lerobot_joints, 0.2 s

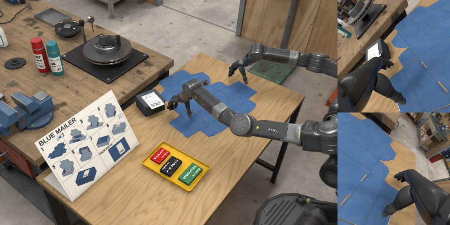R joints 73 23 -66 60 48 -71 41, 665 -182 871, -13 1 -99, 99 -10 -13, 96, tips 15 -12 123, 21 106 124, 4 106 125, -13 107 122, -28 104 102. L joints 73 14 -38 34 40 -67 2, 709 242 872, -14 1 -99, -99 10 14, 96, tips 15 12 123, 21 -106 124, 4 -106 125, -13 -107 122, -28 -104 102. Torso joints 282. Base. Camera -155 1265 2093, 50 -54 -68, -73 -69 0
{"right_j1.pos": 73.4, "right_j2.pos": 23.1, "right_j3.pos": -66.4, "right_j4.pos": 59.8, "right_j5.pos": 48.1, "right_j6.pos": -70.9, "right_j7.pos": 40.5, "right_grip.pos": 100, "right_thumb_x.pos": 15.1, "right_thumb_y.pos": -12.1, "right_thumb_z.pos": 123.1, "right_index_x.pos": 21.1, "right_index_y.pos": 105.7, "right_index_z.pos": 124.2, "right_middle_x.pos": 4.0, "right_middle_y.pos": 106.4, "right_middle_z.pos": 125.3, "right_ring_x.pos": -12.5, "right_ring_y.pos": 106.7, "right_ring_z.pos": 121.6, "right_little_x.pos": -28.1, "right_little_y.pos": 104.4, "right_little_z.pos": 102.2, "left_j1.pos": 72.5, "left_j2.pos": 14.4, "left_j3.pos": -38.1, "left_j4.pos": 34.0, "left_j5.pos": 40.1, "left_j6.pos": -66.8, "left_j7.pos": 1.6, "left_grip.pos": 100, "left_thumb_x.pos": 15.1, "left_thumb_y.pos": 12.0, "left_thumb_z.pos": 123.1, "left_index_x.pos": 21.1, "left_index_y.pos": -105.7, "left_index_z.pos": 124.2, "left_middle_x.pos": 4.0, "left_middle_y.pos": -106.2, "left_middle_z.pos": 125.3, "left_ring_x.pos": -12.5, "left_ring_y.pos": -106.9, "left_ring_z.pos": 121.5, "left_little_x.pos": -28.1, "left_little_y.pos": -104.4, "left_little_z.pos": 102.2, "t1.pos": 282.2, "forward.pos": 0.0, "left.pos": 0.0, "turn_left.pos": 0.0}

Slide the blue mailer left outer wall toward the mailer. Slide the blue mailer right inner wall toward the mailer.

{"right_j1.pos": 70.9, "right_j2.pos": 22.6, "right_j3.pos": -66.8, "right_j4.pos": 58.8, "right_j5.pos": 46.5, "right_j6.pos": -68.2, "right_j7.pos": 41.0, "right_grip.pos": 100, "right_thumb_x.pos": 14.9, "right_thumb_y.pos": -12.0, "right_thumb_z.pos": 123.1, "right_index_x.pos": 21.1, "right_index_y.pos": 105.6, "right_index_z.pos": 124.3, "right_middle_x.pos": 3.9, "right_middle_y.pos": 106.3, "right_middle_z.pos": 125.3, "right_ring_x.pos": -12.6, "right_ring_y.pos": 106.7, "right_ring_z.pos": 121.6, "right_little_x.pos": -28.2, "right_little_y.pos": 104.3, "right_little_z.pos": 102.2, "left_j1.pos": 70.8, "left_j2.pos": 13.3, "left_j3.pos": -38.0, "left_j4.pos": 31.6, "left_j5.pos": 39.7, "left_j6.pos": -63.3, "left_j7.pos": 0.9, "left_grip.pos": 100, "left_thumb_x.pos": 15.1, "left_thumb_y.pos": 12.0, "left_thumb_z.pos": 123.1, "left_index_x.pos": 21.1, "left_index_y.pos": -105.7, "left_index_z.pos": 124.2, "left_middle_x.pos": 4.0, "left_middle_y.pos": -106.2, "left_middle_z.pos": 125.3, "left_ring_x.pos": -12.5, "left_ring_y.pos": -106.9, "left_ring_z.pos": 121.5, "left_little_x.pos": -28.1, "left_little_y.pos": -104.4, "left_little_z.pos": 102.2, "t1.pos": 282.1, "forward.pos": -0.1, "left.pos": 0.0, "turn_left.pos": 0.0}
